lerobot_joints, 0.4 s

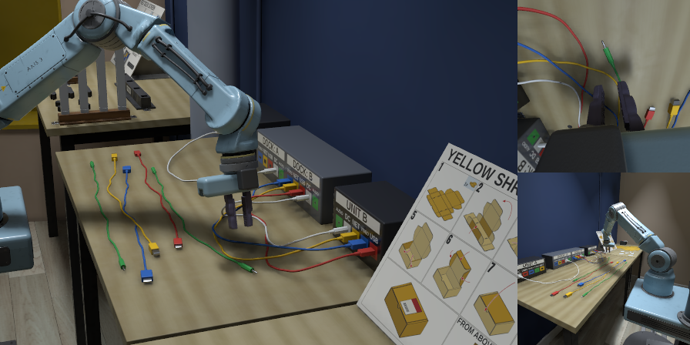R joints 19 47 -30 82 2 52 22, 544 -401 82, 3 -26 -97, -99 -10 0, 19. Torso joints 407. Base. Camera 125 -1620 608, 32 89 -32, 94 -34 0
{"j1.pos": 18.7, "j2.pos": 47.2, "j3.pos": -30.4, "j4.pos": 82.1, "j5.pos": 1.8, "j6.pos": 52.5, "j7.pos": 21.8, "grip.pos": 26, "t1.pos": 407.4, "forward.pos": 0.0, "left.pos": 0.0, "turn_left.pos": 0.0}

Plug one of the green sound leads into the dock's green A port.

{"j1.pos": 21.3, "j2.pos": 49.2, "j3.pos": -30.9, "j4.pos": 78.5, "j5.pos": 2.0, "j6.pos": 54.6, "j7.pos": 22.0, "grip.pos": 26, "t1.pos": 407.4, "forward.pos": 0.1, "left.pos": 0.1, "turn_left.pos": 0.0}
